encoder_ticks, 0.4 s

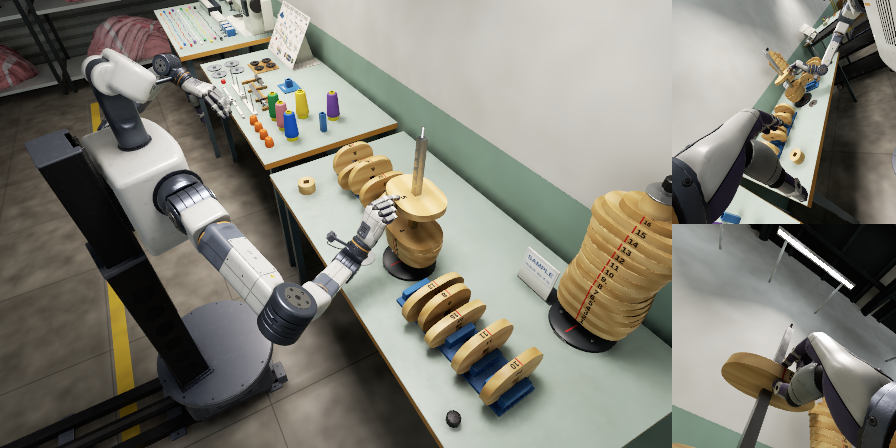R joints 1 78 -37 109 -88 -76 148, 527 -441 269, 99 -11 6, -6 2 100, 7, tips 15 31 123, 16 62 125, 7 45 63, -10 43 56, -22 42 51. L joints 6 69 26 130 121 -78 -26, 355 251 334, 12 -32 -94, -32 88 -34, 96, tips 15 12 123, 21 -106 124, 4 -106 125, -13 -107 122, -28 -104 102. Torso joints 593. Base. Camera -110 -998 998, 44 58 -69, 76 -65 -6
2058,2940,1631,3286,1042,1181,3729,7,15,31,123,16,62,125,7,45,63,-10,43,56,-22,42,51,2119,2832,2348,3522,3429,1164,1754,96,15,12,123,21,-106,124,4,-106,125,-13,-107,122,-28,-104,102,593,0,0,2048

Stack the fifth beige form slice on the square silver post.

2063,2827,1594,3171,941,1169,3770,0,16,50,117,19,41,117,7,45,63,-11,43,56,-22,42,51,2118,2830,2349,3523,3429,1163,1754,96,15,12,123,21,-106,124,4,-106,125,-13,-107,122,-28,-104,102,593,0,0,2048
